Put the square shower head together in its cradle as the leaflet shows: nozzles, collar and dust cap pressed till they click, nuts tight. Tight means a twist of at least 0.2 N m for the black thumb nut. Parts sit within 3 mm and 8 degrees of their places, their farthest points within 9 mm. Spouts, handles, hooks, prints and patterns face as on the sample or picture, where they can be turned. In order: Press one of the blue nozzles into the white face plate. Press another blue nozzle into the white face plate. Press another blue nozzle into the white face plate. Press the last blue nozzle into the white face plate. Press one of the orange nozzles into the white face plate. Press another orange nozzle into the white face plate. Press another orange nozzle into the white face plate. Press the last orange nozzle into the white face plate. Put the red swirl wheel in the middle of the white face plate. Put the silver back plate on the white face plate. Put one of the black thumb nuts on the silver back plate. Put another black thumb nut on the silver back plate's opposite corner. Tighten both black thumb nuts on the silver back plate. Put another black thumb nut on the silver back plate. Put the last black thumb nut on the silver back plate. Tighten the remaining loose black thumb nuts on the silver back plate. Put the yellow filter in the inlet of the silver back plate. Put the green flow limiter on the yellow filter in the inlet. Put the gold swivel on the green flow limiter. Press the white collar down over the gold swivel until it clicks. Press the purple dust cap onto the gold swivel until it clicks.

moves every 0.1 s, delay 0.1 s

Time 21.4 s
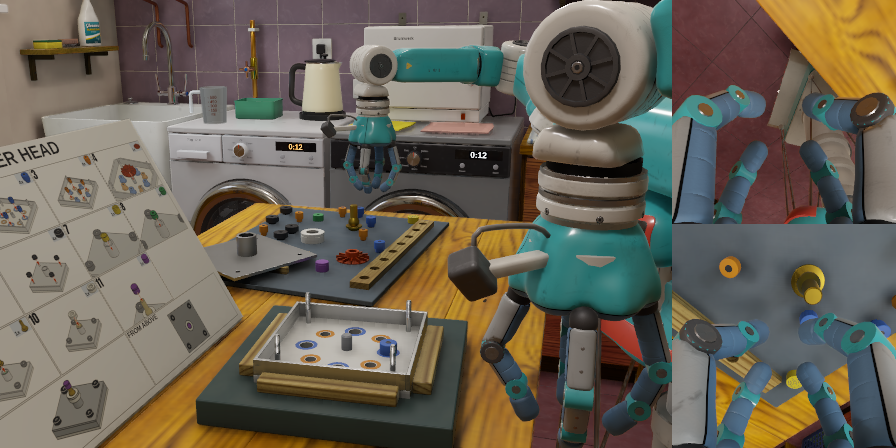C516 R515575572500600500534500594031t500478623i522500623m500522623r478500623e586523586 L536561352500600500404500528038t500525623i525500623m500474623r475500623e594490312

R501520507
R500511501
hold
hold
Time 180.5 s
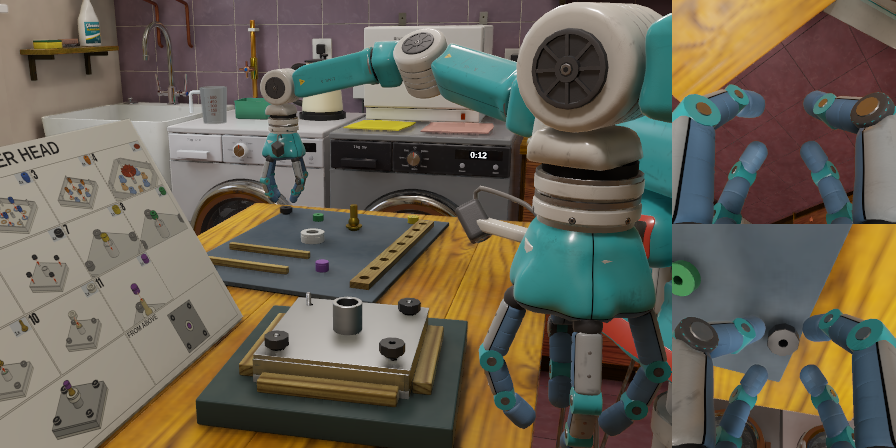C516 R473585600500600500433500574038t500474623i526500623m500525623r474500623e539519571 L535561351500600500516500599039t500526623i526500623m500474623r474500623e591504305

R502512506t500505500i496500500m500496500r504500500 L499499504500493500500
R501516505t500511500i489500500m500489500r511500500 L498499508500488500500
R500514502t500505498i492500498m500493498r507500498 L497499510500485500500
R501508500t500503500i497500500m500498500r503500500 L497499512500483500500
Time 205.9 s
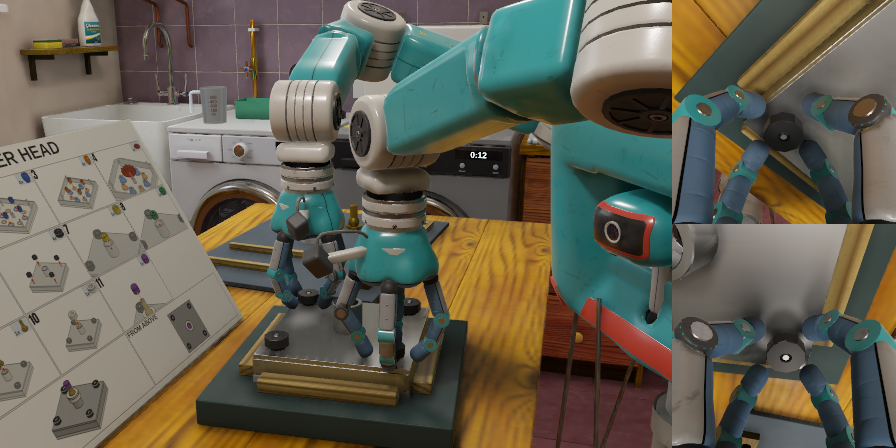C516 R490579448500600500428500569037t500475623i525500624m500525623r475500623e511508516 L513579413500600500400500509036t500525623i525500623m500475623r475500623e545503351

R500499501501447500500 L501498501500447501500
R501498500500446500500 L501498500500447501500e505485509
R501499500500447500500 L501499500501447500500
R501499500500447500500 L501499501501447500500
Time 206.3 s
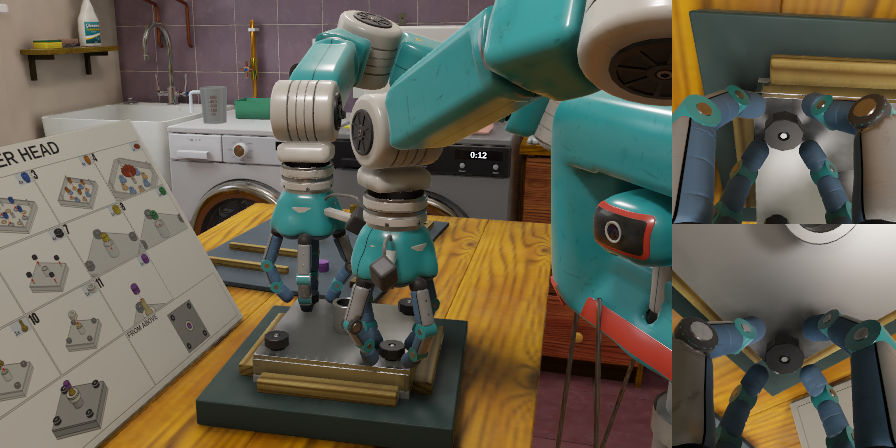C516 R490579448500600500400500498037t500475623i525500624m500525623r475500623e510511517 L513579412500600500423499436036t500525623i525500623m500475623r475500623e546498354

R501499500501447500500e499504501 L501499500500447500500
R500498501501447500500t500505500i494500499m500495500r504500500 L501498500500447500500t500494500i496500501m500505500r505500500
R501498500500447500500 L501498501501447500500
R501499500500455500500t500505500i494500499r505500500 L501498500501456500500t500494500i496500500m500505500r505500500
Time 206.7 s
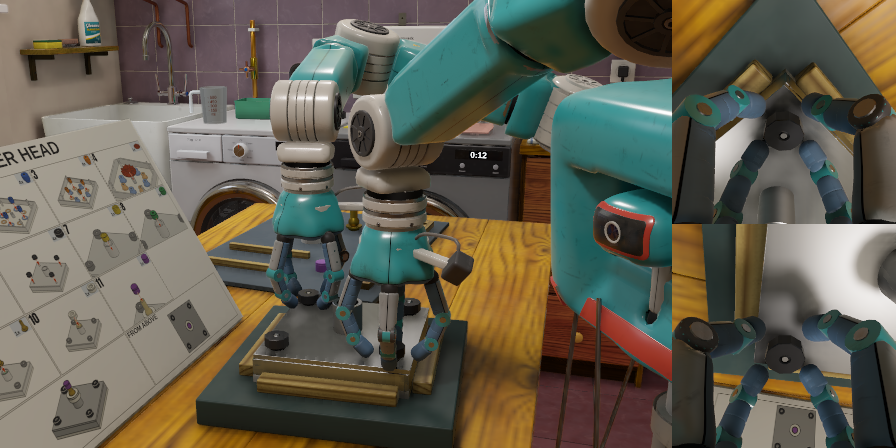C516 R490579448500600500431500428036t500476623i525500624m500524623r475500623e509514518 L513579413500600500492500400034t500524623i525500623m500476623r476500623e548492358

R501499500500475500500t500505500i495500500m500495500r505500500 L500498500500476500500t500494500i494500500m500505500r505500500
Rt500505500i496500500m500495500r505500500 Lt500494500i494500500m500505500r505500500
Rt500505500i496500500m500495500r505500500 L501499500500499500500t500499499m500505500r505500500
Rt500500499m500500499r500500499 Lt500498498i498500499m500502499r501500499
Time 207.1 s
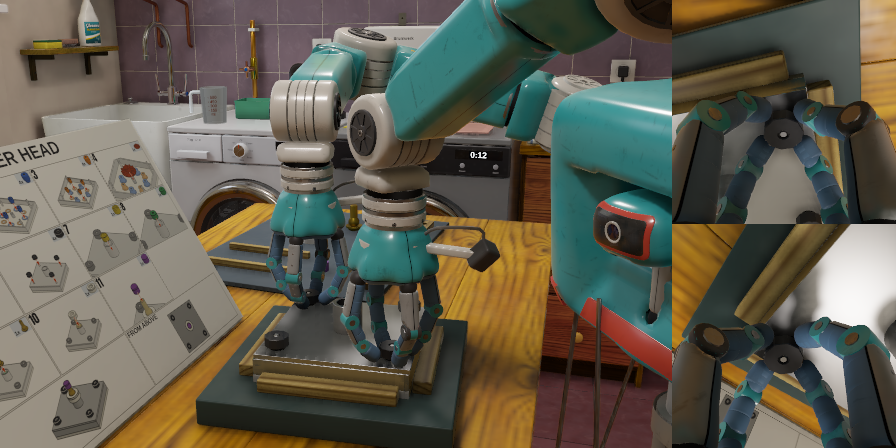C516 R490580448500600500466500406024t500482623i518500623m500519623r480500623e508516518 L513579413500600500532500405023t500518624i519500624m500481624r482500623e549490361

Rt500505498i493500497m500493497r507500497 Lt500492496i491500496m500509496r508500496
R501499500500508500500t500510495i486500493m500485493r515500493 L501499500500508500500t500486494i484500492m500515492r515500492
R501498500500528501500t500513494i483500491m500482491r518500491 L501499500500528500500t500483492i479500489m500521489r520500489
R501498500500545501500t500509495i487500493m500486493r514500493e502492498 L501499501499546500500
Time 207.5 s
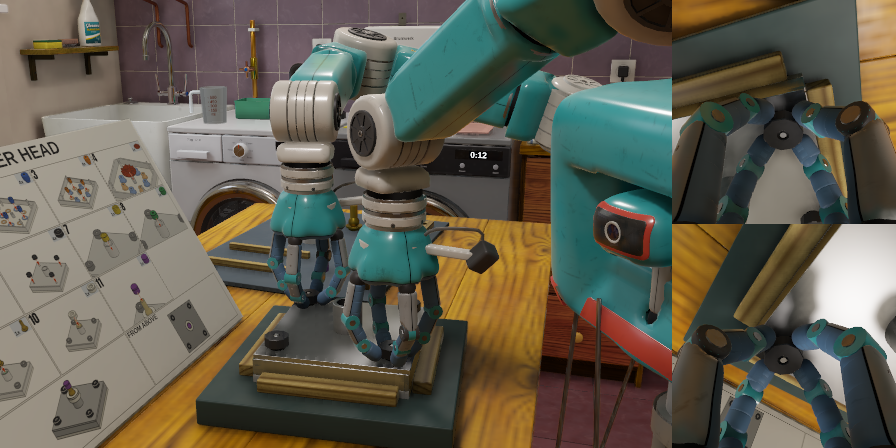C516 R490580448500600500457500410021t500483623i516500623m500518623r482500623e508516518 L513579412500600500523500403020t500516623i518500623m500483623r483500623e549490360

R500498500500552500500 L501498501499552501500m500520489
R500498501499553500500i488500494 L501498500500553500500
R500498501499553500500t500509496 L501499500500553500500
R501498501500553500500t500510495i486500492m500485492r516500492e502492498 L501499500499553500500
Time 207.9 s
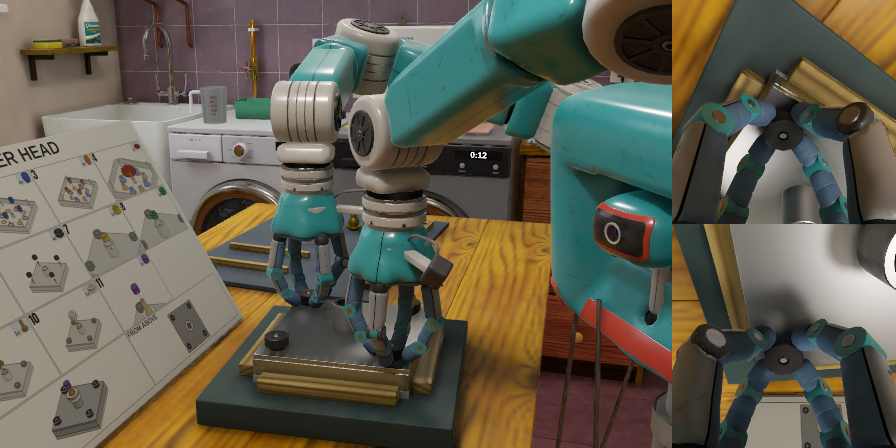C516 R490580448500600500407500464021t500483622i516500623m500518623r482500623e509513517 L513579413500600500449500414019t500516623i517500623m500483623r484500622e547495356

R501498501500553500500t500512494i484500491m500483491r517500491 L501499500499553500500
R501498501500554500500t500513494i482500490m500481490r519500490 L501499500499553500500
R501498501500554500500e503491498 L501499500500553500500
R501498501500553500500 L501499500500553500500e498509494
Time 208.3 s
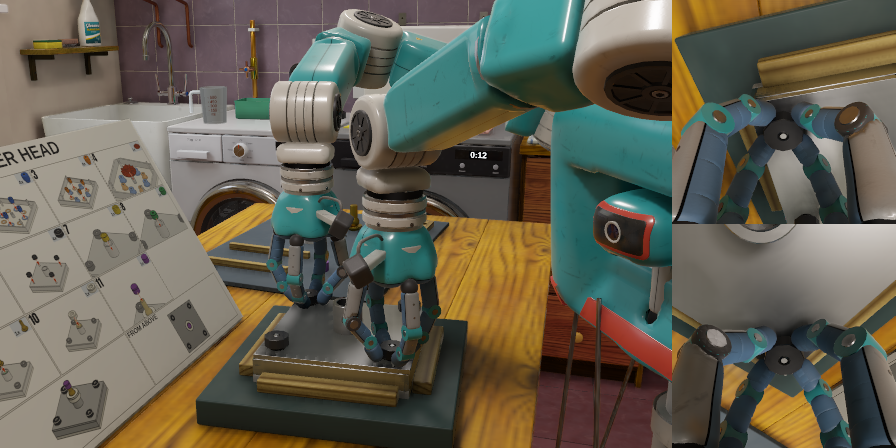C516 R490580448500600500409500541020t500484623i516500622m500517623r482500622e510510516 L513579413500600500403500475019t500516623i517500623m500483623r484500622e545501352

R502498501500553500500 L501499500500553500500
R502498501500553500500 L501499500499553500500
R502498501500553500500e504489497 L501499500499552500500
R502498501500554500500 L501499500499553500500
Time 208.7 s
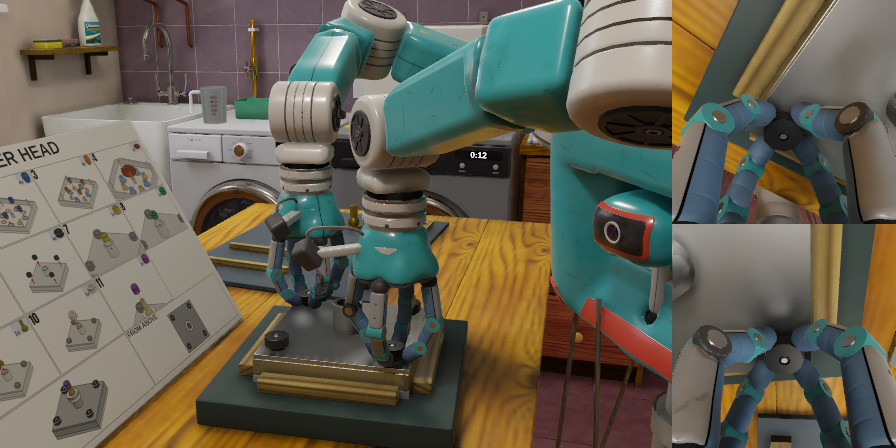C516 R490580448500600500464500593020t500484623i516500622m500517623r483500622e511507515 L513579413500600500414500550019t500516623i517500623m500483623r484500622e544505350

R502498501500554500500 L501499499500554500500
R503498501500552500500 L501499499500553500500
R503498500500553500500 L501499500500553500500
R503498500500553500500e505488494 L500499500499553500500e498506499
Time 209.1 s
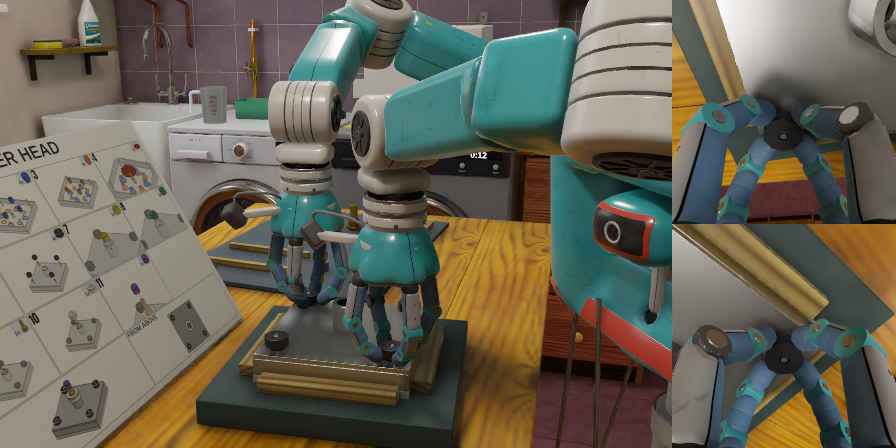C516 R490580448500600500541500591020t500484623i516500622m500517622r483500622e513503514 L513579413500600500475500597019t500516623i517500623m500483623r484500622e543510348

R503498500500553500500 L500499500499553500500
R503498500500553500500 L500499500499553500500
R503498500500553499500 L500499500500553500500
R503498500500553499500e507487490 L500499500500553500500
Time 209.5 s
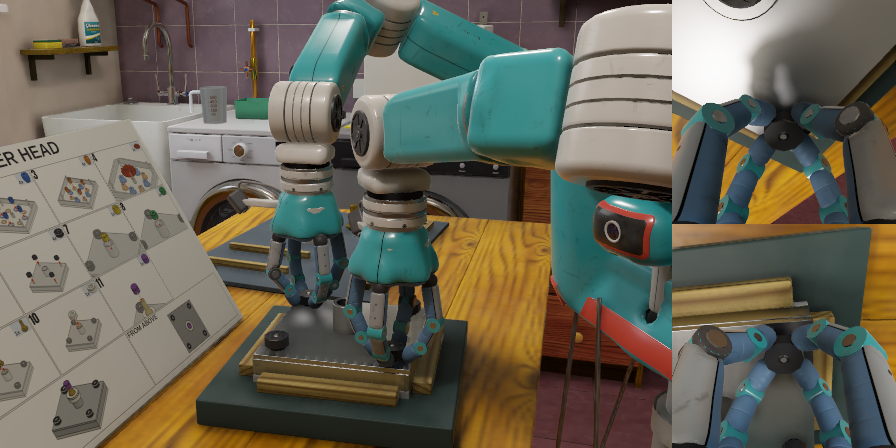C516 R490580448499600500594500535020t500483623i516500622m500517622r483500622e515498511 L513579413500600500551500586019t500516623i517500623m500483623r484500622e542513347

R503498499500553500500 L500499500500553500500
R503499499500553500500 L501499500500553500500
R503499499499553500500 L500499500499554500500e499504500
R503499499500553499500 L500499500499553500500
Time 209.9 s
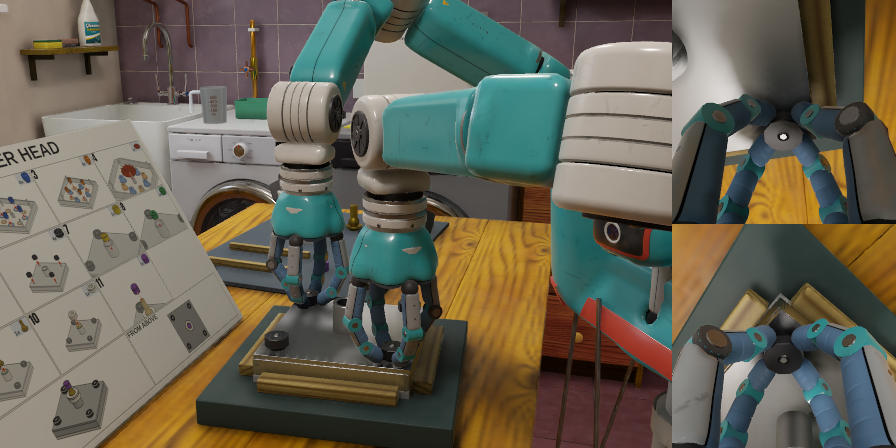C516 R490580448500600500591500459020t500483623i516500622m500517622r483500622e517493507 L513579413500600500597500525019t500516623i517500623m500483623r484500622e542517346

R503498499500553499500 L501499500500553500500
R503499499500553499500t500508496i489500495m500489495r511500495 L501499500500553500500t500491496i488500494m500512494r511500495
R503499499500554500500t500501499i498500499m500498499r502500499 L501499500500554500500t500499499i498500499m500502499r502500499
R503499499500537500500t500499500i501500500m500501500r499500500 L501499500499538500500t500501500i501500500m500499500r499500500
